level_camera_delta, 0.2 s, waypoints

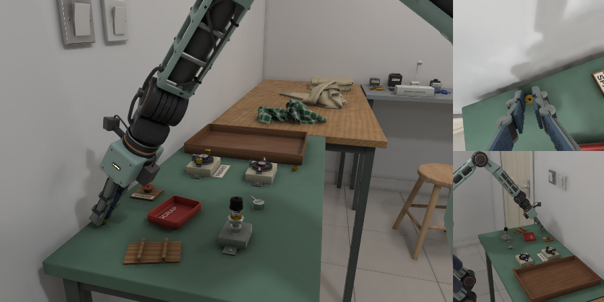R -246 359 631, -51 84 18, 35 2 93, 15. Camera 388, 0 34 94, 100 -1 0

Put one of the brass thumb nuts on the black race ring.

R516484511500499499494
